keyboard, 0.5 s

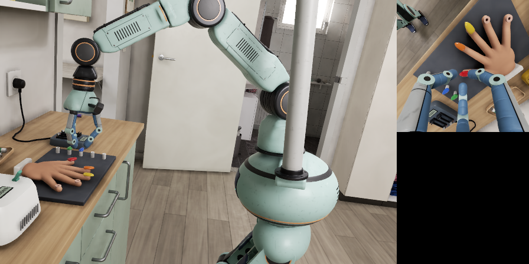R -294 344 911, -1 99 -10, -96 -4 -26, 24, tips 0 -20 147, 17 10 146, -17 10 147. Camera 431, 4 28 96, 99 -14 0

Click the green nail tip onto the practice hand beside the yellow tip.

> a47 r13 w73 k4 q12 j1
